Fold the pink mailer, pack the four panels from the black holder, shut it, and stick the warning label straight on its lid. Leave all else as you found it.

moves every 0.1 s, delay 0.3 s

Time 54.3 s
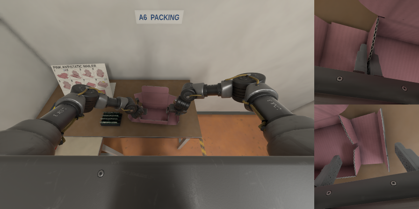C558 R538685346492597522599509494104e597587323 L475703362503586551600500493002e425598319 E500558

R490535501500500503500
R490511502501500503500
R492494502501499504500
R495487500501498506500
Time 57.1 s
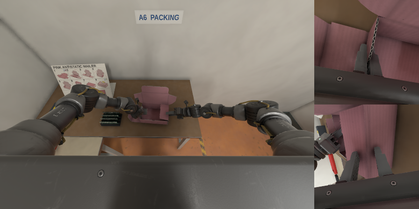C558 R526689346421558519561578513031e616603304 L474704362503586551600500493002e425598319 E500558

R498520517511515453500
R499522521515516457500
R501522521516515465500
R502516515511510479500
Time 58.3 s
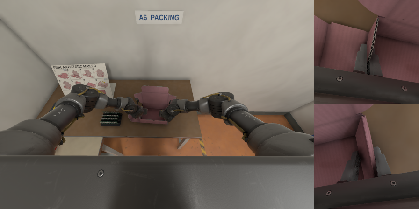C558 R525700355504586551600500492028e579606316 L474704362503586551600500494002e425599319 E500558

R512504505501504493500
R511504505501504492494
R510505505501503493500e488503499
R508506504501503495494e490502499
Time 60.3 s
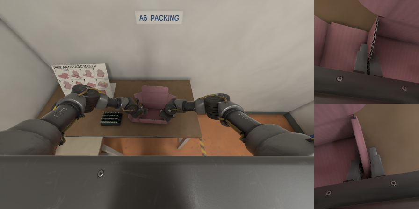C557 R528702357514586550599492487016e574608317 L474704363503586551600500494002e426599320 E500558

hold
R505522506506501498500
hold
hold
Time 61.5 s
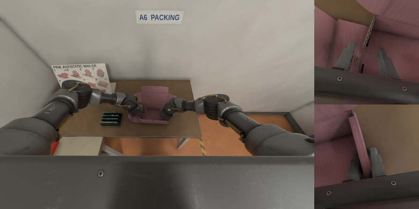C558 R529703355513587547599491488016e575608316 L474689356503590542600500493058e418590323 E500558

L487495499493501498500
L482498499491501497500
L479501499491501497500
L481502499492501497500
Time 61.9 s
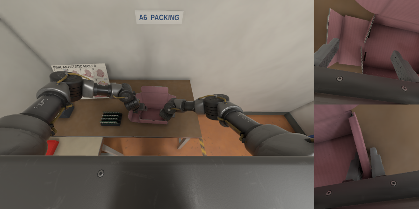C558 R528703355513587547599491488016e574608315 L470682353504594533600498492104e414583324 E500558

L487505500494500498500
L493509502496500498500
L499520502497501497500
L503533501498501496500
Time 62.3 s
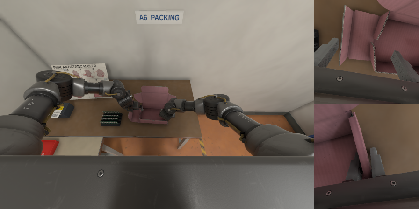C558 R528703355513587547599491488016e575608316 L463682352509597522599493491104e407581322 E500558

L507547500499501496500
L509553501500501497500
L511537501500501497500
L510513501500500497500
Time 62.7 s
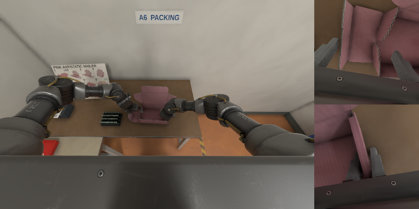C558 R528703355513587547599491488016e575608315 L464694351514597520599488490104e408589319 E500558

L508493501500501496500
L507485500499502493500
L508480500499502489500
L510477499498503486500
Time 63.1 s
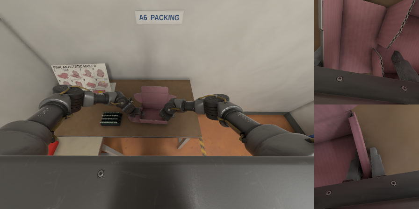C558 R528703355513587547599491488016e575608315 L467701351518596520598484489104e411595317 E500558

L513474498498504481500
L516472498497506477500e471492488
L519474497497507471500e473499484
L520477497496508466500
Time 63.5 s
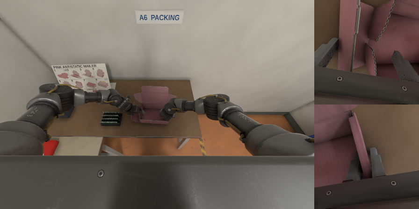C558 R529703355513587547599491488016e575608315 L469692351536592518593467486104e401591314 E500558

L515486498496508463500
L511493500497507465500
L505500500498504477500
L503501501
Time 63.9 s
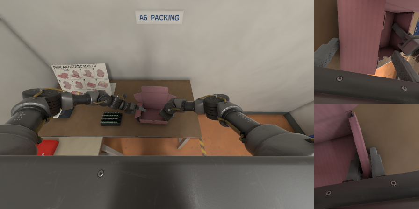C558 R528703355513587547599491488016e574608315 L475682349573567508567429480104e392594307 E500558

hold
hold
hold
L499505502500499501460
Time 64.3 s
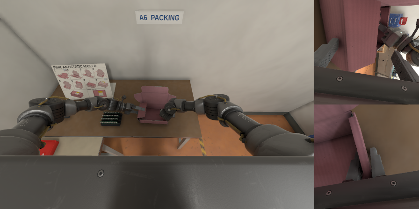C558 R528703355513587547599491488016e574608315 L477682348586551505551417478104e393600304 E500558

L498508502500498502460
L497510503500498503460
L497511505500499503460
L497512505500499503460
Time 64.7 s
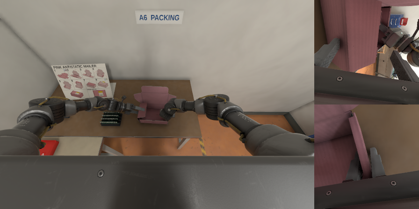C558 R528703355513587547599491488016e575608315 L476683348585553506553418479085e393600304 E500558

L498512505500499503474
L498510505500500503500
L499509505500499505500
L502510507504496517500
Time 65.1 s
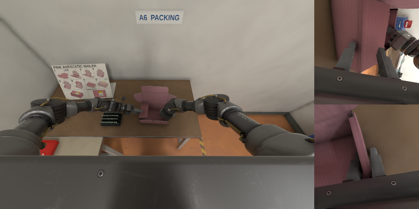C558 R528703355513587547599491488016e575608315 L474687349582556508557420479031e394601304 E500558

L504512509508492531497
L505514512512489538509
L504518515515487540500e534494524
L503521518517485538500
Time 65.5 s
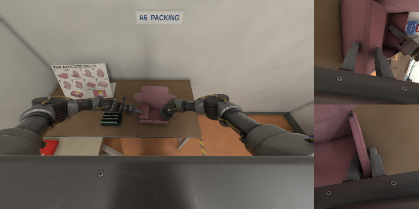C558 R529703356513587547599491488016e575608316 L475691351566573515575437479028e396598307 E500558

L502523521519484534500
L501521518517487525500
L500513511510493513500
hold
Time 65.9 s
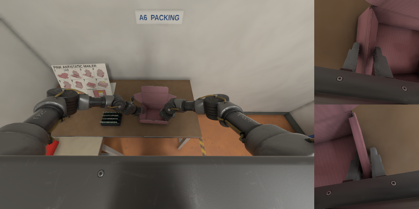C558 R528703355513587547599491488016e574608316 L476698357516589543599488489028e412599315 E500558

hold
hold
hold
hold
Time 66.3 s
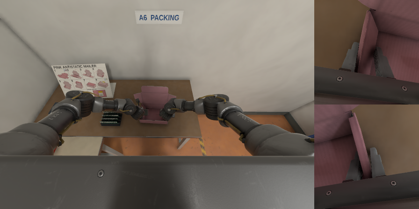C558 R528703355513587547599491488016e574608316 L476700359503586552600500494030e420603316 E500558

L496504505501500501494
L493504506
L491504506501498503500
L488503507501497505494
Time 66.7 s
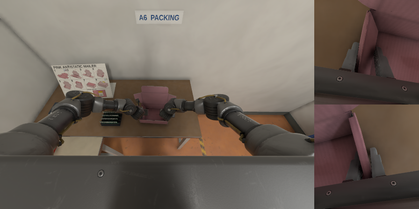C558 R528703355513587547599491488016e574608316 L476700359503585552600500494030e420603316 E500558

L489503506501496507494
L488503506501495507500
L490504506501496506494
L491505506501497505500
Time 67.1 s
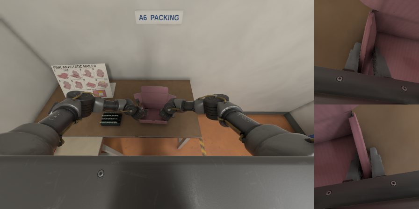C558 R528703355513587547599491488016e574608316 L474700359498585553600504496021e421604315 E500558

L493507506501498504494
L493508505501498503500
L494509505
L494508505501498502494
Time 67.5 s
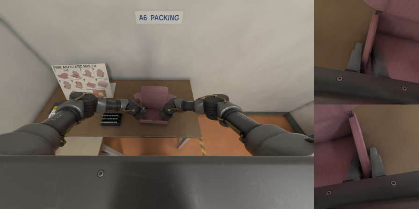C558 R528703356513587547599492488016e574608316 L473701359493585553600508499017e423605315 E500558

L495508505501499502494
hold
hold
L495508505501498503495
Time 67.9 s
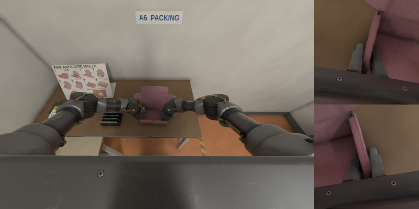C558 R528703356513587547599491488016e574608316 L473701360493585552600508499015e423605315 E500558

hold
hold
hold
L496512505501498503508
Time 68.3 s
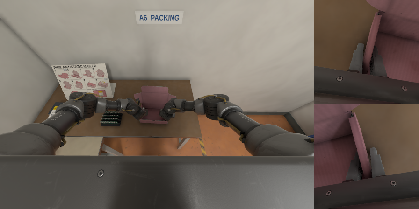C558 R528703356513587547599491488016e574608316 L473701360494585552600508499013e423605315 E500558

L496517505
L496521505
L496524505502498502508
L496524505
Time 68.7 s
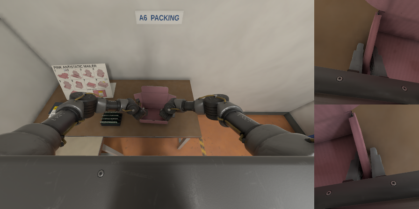C557 R528703356513587547599491488016e574608316 L473701360494585552600508499014e423605316 E500558

L496522505503499502508
L496522506
hold
hold
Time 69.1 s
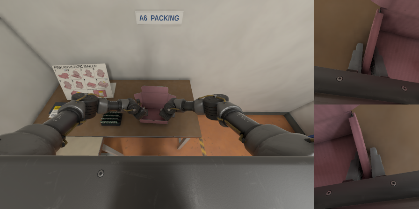C557 R528703357513587547599491488016e574608317 L473703360493587550600509499016e424606316 E500558

R504506507506500498510 L497510507506499500510
R503502508506498499500 L498501507506500499504
R501499508507497501500 L500497507507501497500
R500496506506497503500 L501494506505503495500
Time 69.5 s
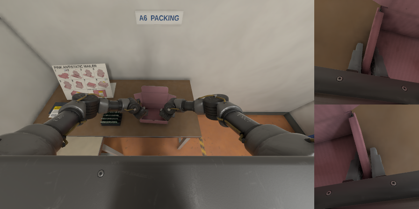C557 R528703356513587547599492488020e574608317 L473703359492587548600509499026e424606315 E500558

R499489499503496505500 L502487497502504494500
R497478490500496507500 L503476489499505493500
R497466482496495509500 L501464481494505491500
R498458479493494511500 L499457478491506490500e464472503
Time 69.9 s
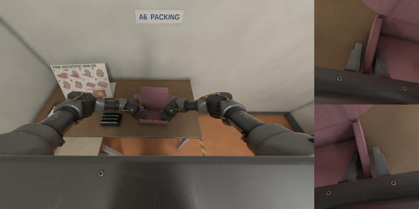C558 R528700355507586551600496492026e579605315 L473700358499586551600503496020e419603314 E500558

R500461484492491508500 L496464483491506492500
R501468491492487503500 L492478490493507496500
R503473498493479498500 L486488494494510499500
R504474502494473494500e509467513 L479491496494515502500
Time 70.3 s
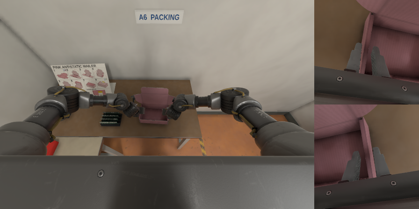C558 R527685348491589544600509501026e593597319 L473684351514590542599490488020e405593315 E500558

R505475503494470492500e505465514 L466492495493522504500
R505474503494468492500e502465513 L455491493491529506500
R506475504494468492500 L449493490491533507500
R506475506495468491500 L451495488493534508500
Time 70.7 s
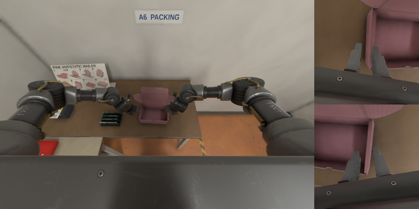C558 R528673348484594531594504535026e597585323 L464680348520593530594491468020e396585314 E500558

R507476509495468491500 L453499484495535509500
R507477512495468491500 L455501481496535509500
R507479517494468491500 L457503479497534510500
R506480521495468491500 L458504478499534510500
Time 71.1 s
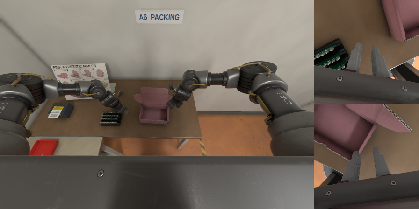C558 R531663350485597517568498574026e597571328 L444677343519598511570495428020e386574311 E500558

R507483526495470491500 L459506477499534510500
R507486527496473491500 L461506478499532509500
R505492521497480493500 L470508483500525507500
R503499513498487496500 L481510489500517505500
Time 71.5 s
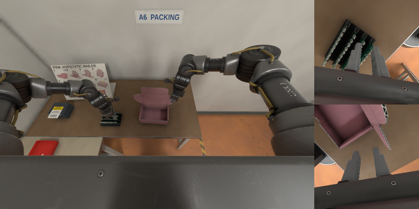C558 R534655359493600504528498596026e588560331 L426679334508600502528499404020e380569308 E500558

R502506506499493498500 L490515494500510503500e499512496
R502509504500497499500 L495518497500505502500
R501508501 L498514498
L500505500500501500500
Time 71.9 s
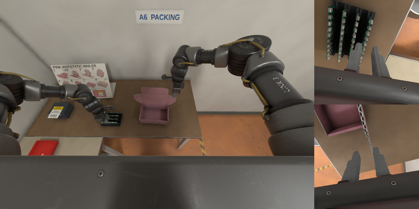C558 R536653365500600500507500600026e580557333 L417683329500600500500500400020e379570306 E500558

hold
hold
L497507502
L496515504
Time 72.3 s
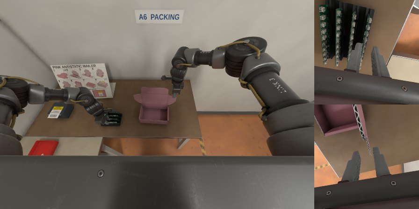C558 R536655366500600500506500600026e579558333 L416686328500600500498500400020e379573305 E500558

R500500501500499500500 L497519503
R500500501 L499517501
L499510500
hold
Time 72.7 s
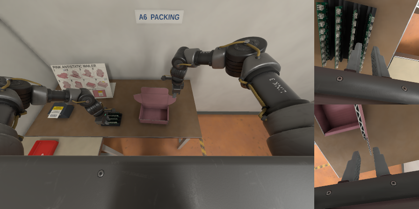C558 R535655366500600500506500600026e579558333 L415691329500600500498500400020e380576306 E500558

hold
hold
hold
hold
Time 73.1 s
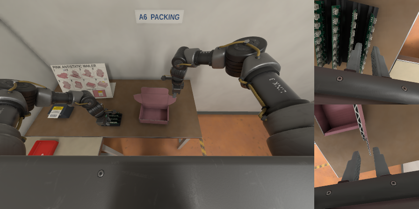C558 R536655366500600500505500600026e579558333 L415694329500600500498500400020e381578306 E500558

hold
L500500501
hold
hold
hold
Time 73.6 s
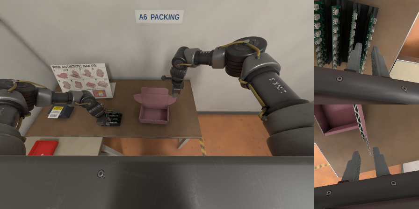C558 R536655366500600500505500600026e579558333 L415694329500600500498500400020e381578306 E500558

L501500500500500500495
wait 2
L500499499500500500495
hold
L500500500500500500497
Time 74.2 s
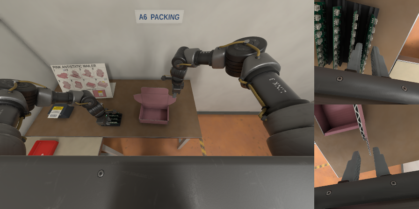C558 R536655366500600500505500600026e579558333 L415694330500600500498500400015e381578306 E500558

hold
L500500499500500500497
hold
hold
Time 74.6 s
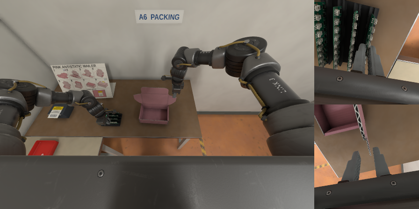C558 R536655366500600500505500600026e579558333 L415694330500600500498500400007e381578306 E500558

L500498499500500500505
L500494499
L500480499
L501460499
L503454500
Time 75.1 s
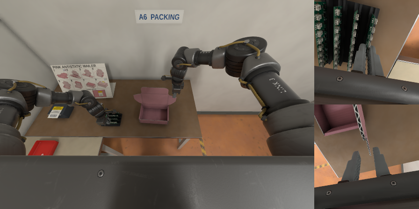C558 R536655366500600500505500600026e579558333 L415693329500600501499501400006e381577305 E500558

L508462503501501500500
L515477506502501500500
L521487510503500500500
L532494515505501500500
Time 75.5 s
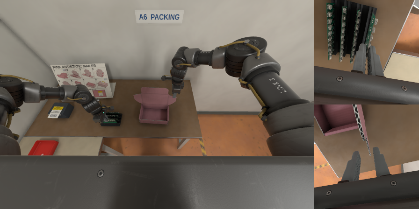C558 R536655366500600500505500600026e579558333 L416679330500600501499501400006e376567305 E500558

L547497521507502500500
L558499524509502500500e541507529
L561499525510501500500e546507529
L561500523510501499500
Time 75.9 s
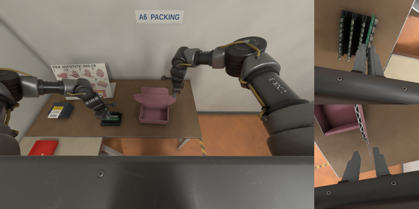C558 R536655366500600500505500600026e579558333 L426674334500600507497507400006e384567311 E500558

L562501521510501499500
L562502517509501499500
L562502513509501499500
L564502511508501499500
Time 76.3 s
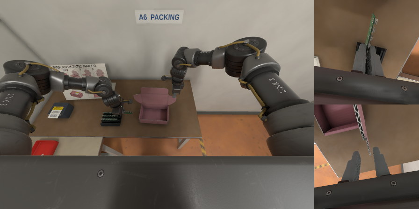C558 R535655366500600500505500600026e578558333 L451674345501598520495520402006e403571322 E500558

L564503509508500500500
L563503507508500500500
L564503506508500499500
L550502505506500499500
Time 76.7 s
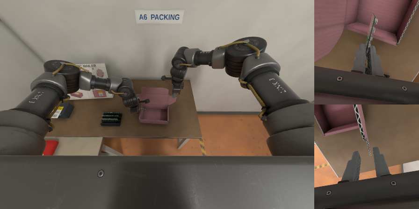C558 R536655366500600500505500600026e579558333 L478675351502595532495532405006e427577328 E500558

L524501502503500500500
hold
L498499500
hold
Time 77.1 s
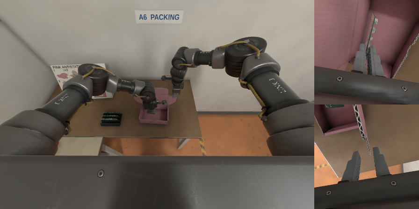C558 R535655366500600500505500600026e578558333 L500676353502592540495540409006e445581328 E500558

L500508503502500500500
L501524508506500500500
L501535511509500499500
L500537511510501499500
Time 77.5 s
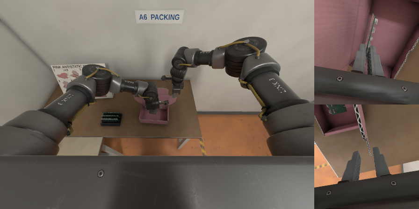C558 R536655366500600500505500600026e579558333 L501676353502591541495541409006e446581327 E500558

L500532510509501499500
L500525507506500499500
L500516504
L500507501501500500500
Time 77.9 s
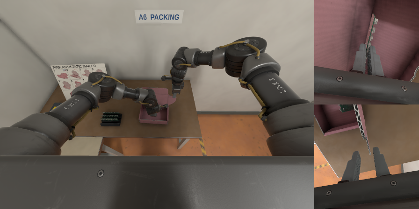C558 R535655366500600500505500600026e579558333 L501690358503586551495551414006e448591323 E500558

hold
hold
hold
L500501499500500500513
